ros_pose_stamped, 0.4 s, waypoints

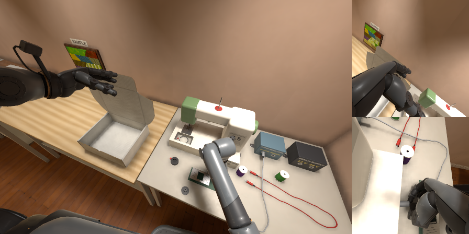R 472 -102 28, 39 42 -82, -57 -59 -57, 0, tips 15 42 105, 24 54 110, 6 45 64, -13 42 57. L 453 289 476, 40 -78 -47, -84 -52 15, 96, tips 17 13 122, 29 -106 123, 6 -107 125, -18 -107 121. Base. Camera 126 17 722, 67 14 -73, 21 -98 0
right_pose: {position: {x: 0.4719, y: -0.1024, z: 0.0282}, orientation: {x: -0.885, y: 0.357, z: -0.109, w: 0.278}}
right_gripper: {position: 0.0000}
right_thumb: {thumb_x: 0.0147, thumb_y: 0.0416, thumb_z: 0.1046}
right_index: {index_x: 0.0245, index_y: 0.0536, index_z: 0.1103}
right_middle: {middle_x: 0.0056, middle_y: 0.0450, middle_z: 0.0637}
right_ring: {ring_x: -0.0135, ring_y: 0.0419, ring_z: 0.0572}
left_pose: {position: {x: 0.4526, y: 0.2894, z: 0.4762}, orientation: {x: 0.767, y: -0.386, z: 0.413, w: 0.304}}
left_gripper: {position: 0.0960}
left_thumb: {thumb_x: 0.0169, thumb_y: 0.0126, thumb_z: 0.1220}
left_index: {index_x: 0.0291, index_y: -0.1060, index_z: 0.1235}
left_middle: {middle_x: 0.0056, middle_y: -0.1069, middle_z: 0.1246}
left_ring: {ring_x: -0.0180, ring_y: -0.1070, ring_z: 0.1210}
base: {forward: 0.0000, left: 0.0000, turn_left: 0.000}

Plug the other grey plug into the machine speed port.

right_pose: {position: {x: 0.4842, y: -0.1017, z: 0.0308}, orientation: {x: -0.871, y: 0.354, z: -0.104, w: 0.324}}
right_thumb: {thumb_x: 0.0219, thumb_y: 0.0605, thumb_z: 0.0923}
right_index: {index_x: 0.0225, index_y: 0.0287, index_z: 0.0893}
right_middle: {middle_x: 0.0056, middle_y: 0.0450, middle_z: 0.0636}
right_ring: {ring_x: -0.0132, ring_y: 0.0411, ring_z: 0.0576}
left_pose: {position: {x: 0.4542, y: 0.2892, z: 0.4755}, orientation: {x: 0.767, y: -0.385, z: 0.412, w: 0.305}}
base: {forward: -0.0001, left: 0.0000, turn_left: 0.000}
